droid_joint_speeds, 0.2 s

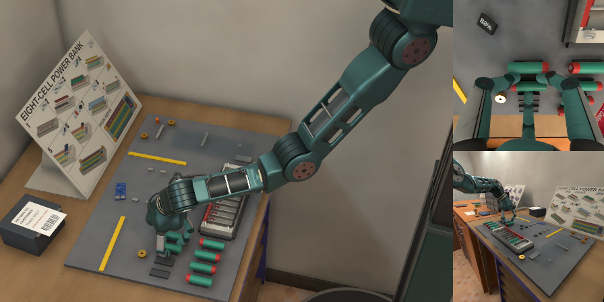R joints -36 31 58 -37 -72 -111, 521 240 32, 0 0 -100, -89 46 0, 34, tips 0 -25 153, 21 12 153, -22 13 152. Torso joints 823. Base. Camera 78 1124 1267, 23 -69 -68, -95 -31 0

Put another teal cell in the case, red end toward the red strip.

[0.00, 0.00, -0.01, 0.00, 0.00, 0.00, 0.77, 0.000, 0.000, 0.000, 0.000, 0.000, 0.000, 0.000, 0.000, 0.000, 0.000, 0.000, 0.000, 0.00]
